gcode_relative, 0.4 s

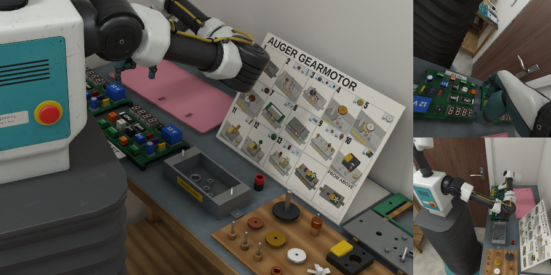R 351 -355 151, 0 -1 -100, 2 100 -1, 48, tips 15 4 124, 15 89 125, 7 44 74, -10 40 66, -21 39 60. Base. Camera -1057 158 1039, 72 -37 -58, -42 -91 6

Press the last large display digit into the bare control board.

G91 G1 X-0.9 Y4.7 Z7.6 A0.0 B0.4 C-1.7 S47.6
